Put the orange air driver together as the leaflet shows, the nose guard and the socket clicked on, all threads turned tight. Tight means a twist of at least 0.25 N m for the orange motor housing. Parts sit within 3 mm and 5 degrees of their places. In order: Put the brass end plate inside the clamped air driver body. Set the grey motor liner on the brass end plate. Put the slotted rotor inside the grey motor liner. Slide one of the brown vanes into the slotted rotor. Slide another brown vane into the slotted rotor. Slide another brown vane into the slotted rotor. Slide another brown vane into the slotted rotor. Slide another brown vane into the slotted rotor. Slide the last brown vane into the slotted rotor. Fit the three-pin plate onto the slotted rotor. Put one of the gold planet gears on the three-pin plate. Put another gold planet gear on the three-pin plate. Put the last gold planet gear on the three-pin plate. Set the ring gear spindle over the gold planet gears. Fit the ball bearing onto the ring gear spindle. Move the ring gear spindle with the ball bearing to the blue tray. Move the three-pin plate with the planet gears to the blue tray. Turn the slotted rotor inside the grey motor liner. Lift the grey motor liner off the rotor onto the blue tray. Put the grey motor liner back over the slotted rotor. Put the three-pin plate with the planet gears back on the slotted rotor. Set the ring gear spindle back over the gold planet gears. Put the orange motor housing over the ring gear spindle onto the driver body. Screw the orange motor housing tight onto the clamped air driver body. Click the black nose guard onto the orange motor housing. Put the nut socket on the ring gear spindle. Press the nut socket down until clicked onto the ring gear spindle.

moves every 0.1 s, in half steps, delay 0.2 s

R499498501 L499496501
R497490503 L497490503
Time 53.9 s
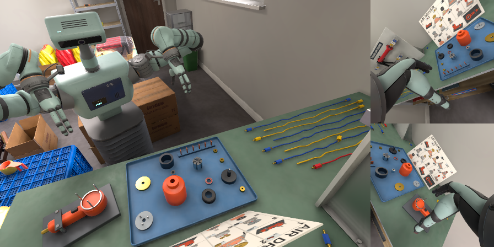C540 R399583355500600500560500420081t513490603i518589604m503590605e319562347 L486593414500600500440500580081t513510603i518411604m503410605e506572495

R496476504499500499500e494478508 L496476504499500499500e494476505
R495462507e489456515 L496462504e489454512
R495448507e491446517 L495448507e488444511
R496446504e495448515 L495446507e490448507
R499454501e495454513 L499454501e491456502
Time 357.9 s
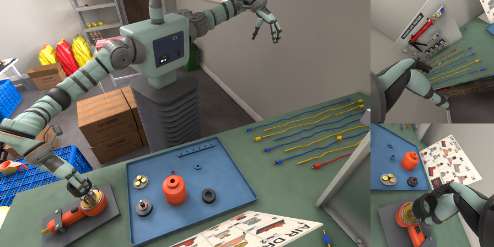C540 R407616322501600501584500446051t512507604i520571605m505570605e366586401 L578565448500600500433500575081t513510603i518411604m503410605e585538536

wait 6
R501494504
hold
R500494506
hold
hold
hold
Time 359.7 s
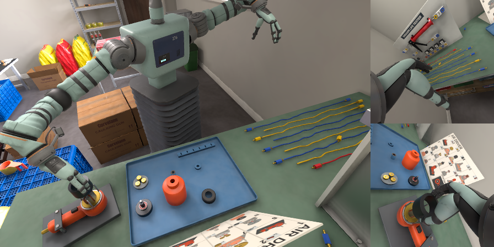C540 R408617323500600501584501446051t512507604i520571605m505570605e366587401 L578565448500600500433500575081t513510603i518411604m503410605e585538536

R501498504
R501500504
R500502503
R500504503
R500504503
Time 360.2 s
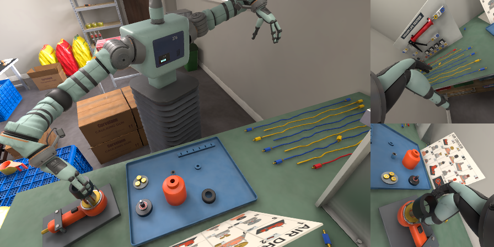C540 R408618323500600501584501446051t512507604i520571605m505570605e366588401 L578565448500600500433500575081t513510603i518411604m503410605e585538536

R500500503
R501498504
R501498504
R500498503
R500498503
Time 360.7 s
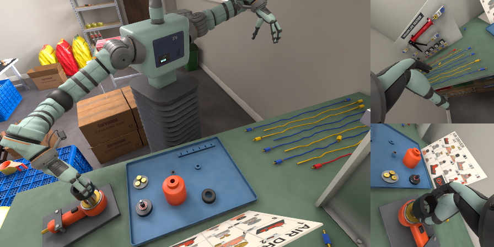C540 R408620323500600501584501446051t512507604i520571605m505570605e366589401 L578565448500600500433500575081t513510603i518411604m503410605e585538536

R500500503
R500500503
R500500503
R501500504
R501502504
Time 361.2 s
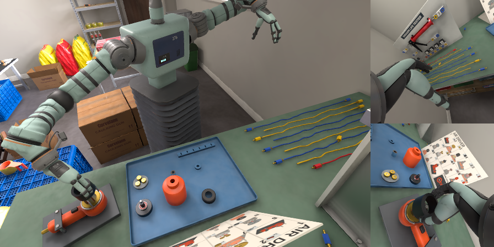C540 R408622323500600501584501446051t512507604i520571605m505570605e367589401 L578565448500600500433500575081t513510603i518411604m503410605e585538536

R500504503
R500494503
hold
hold
Rt503520498i500491500
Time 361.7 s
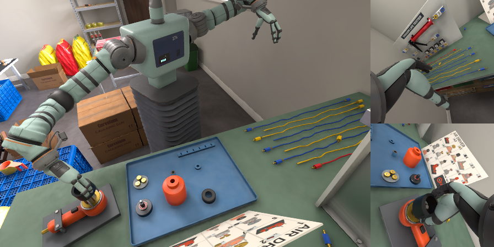C540 R408622323500600501584501446051t511507604i520571605m505570605e367590401 L578565449500600500433500575081t513510603i518411604m503410605e585538536

hold
hold
R500492503
R500490503
R500488503
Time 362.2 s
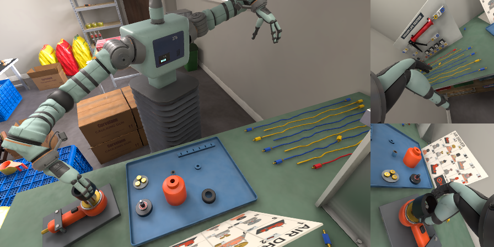C540 R408622323500600501584501446051t513507604i521571606m505570605e367589401 L578565449500600500433500575081t513510603i518411604m503410605e585538536

R500488503
hold
R501492504
hold
hold
hold
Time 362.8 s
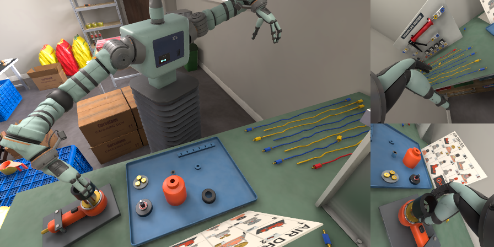C540 R408620323500600501584501446051t513507604i521571606m505570605e366589401 L578565448500600500433500575081t513510603i518411604m503410605e585538536

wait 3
R501494501497500500500
R501494501496500501500
R500496503
R500498503
R500500503
R500500503
R500500503
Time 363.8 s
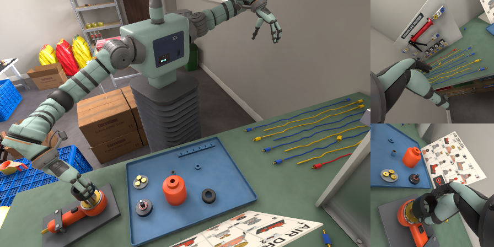C540 R408621322499600499584500446051t513507604i521571606m505570605e366589402 L578565448500600500433500575081t513510603i518411604m503410605e585538536

R500498503
R501498504
R501498504
R500498503
R500500503
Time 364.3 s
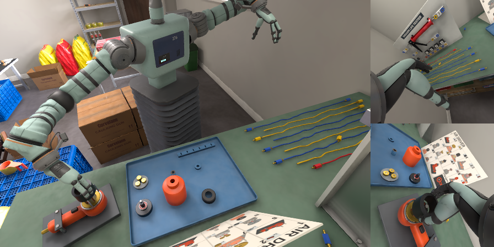C540 R408622322499600499584500446051t513507604i521571606m505570605e367590402 L578565448500600500433500575081t513510603i518411604m503410605e585538536

R500502503
R500504503
R501506504
R501506504
R500504503
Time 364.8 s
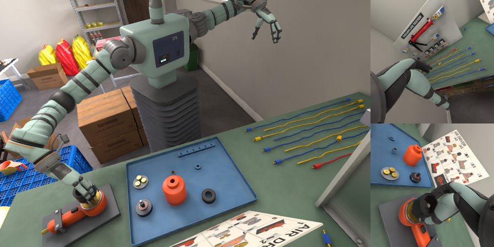C540 R408624322499600499584500446051t513507604i521571606m505570605e367591402 L578565448500600500433500575081t513510603i518411604m503410605e585538536

R500504503
R500506503
R500506503
R500506503
R500506503
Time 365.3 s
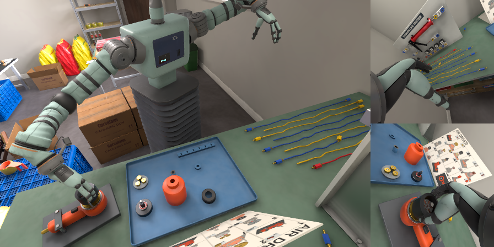C540 R408627322499600499584500446051t513507604i521571606m506570605e367593402 L578565449500600500433500575081t513510603i518411604m503410605e585538536

R500504503
R500502503
R500500503
hold
hold
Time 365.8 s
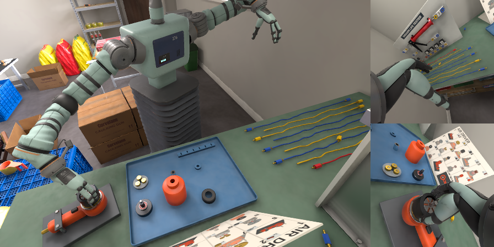C540 R408630322499600499584500446051t513507604i521571606m506570605e368594403 L578565448500600500433500575081t513510603i518411604m503410605e585538536

R500496503t500515499i499493500m500492499
Rt500505500i500498500m500497500
Rt500499500i500501500m500501500
Rt500499500i500501500m500501500
Rt500498500i500502500m500502500
Rt500498500i500502500m500502500
Rt500494500i500506500m500506500
Rt500493500i500507500m500508500
Ri499506500
Rt500498500
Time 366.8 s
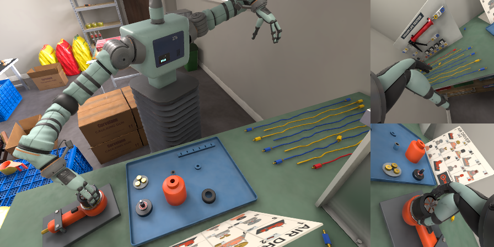C540 R408631322499600499584500446062t513502605i521576606m506576606e368595403 L578565449500600500433500575081t513510603i518411604m503410605e585538536

R500492503
R500474503
R500454503500502500500
R499452501500512500500
R496462501501524499500
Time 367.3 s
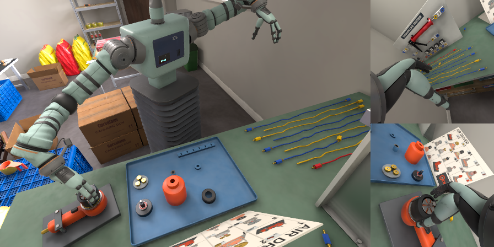C540 R408627322499600499584500446070t513498605i520581606m506581605e368593403 L578565448500600500433500575081t513510603i518411604m503410605e585538536

R492472497500532497500
R489482497501530499500
R493492498500518500500
hold
hold
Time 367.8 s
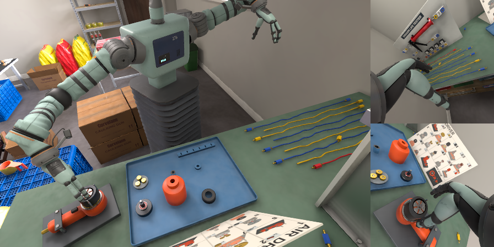C540 R406620321500600500570500428070t513498605i520581606m506581605e364588404 L578565449500600500433500575081t513510603i518411604m503410605e585538536

R500496503500500500500
hold
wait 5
R514484512500498500500t500499500
R530474524500494500500
R551478538500490500500
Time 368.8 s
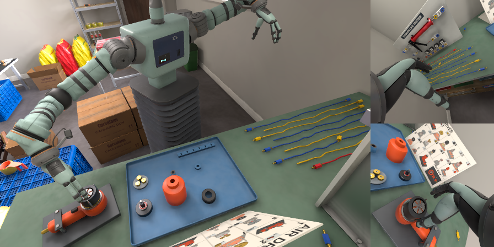C540 R406620321500600500569500427070t513498605i520581606m506581605e364588404 L578565449500600500433500575081t513510603i518411604m503410605e585538536

R568484549500488500500e500504503
R577492555500486500500e501506501
R579500558501484499500e503504497
R578516556501484499500
R571534552500486497500
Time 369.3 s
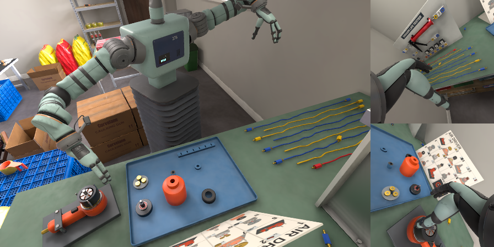C540 R423616333499600499576500435071t513497605i520581606m506581605e363587405 L578565449500600500433500575081t513510603i518411604m503410605e585538536

R556558541500488497500
R540576529501490499500
R522582518501492499500e523556514
R508578509500492500500e522556518
R501562504
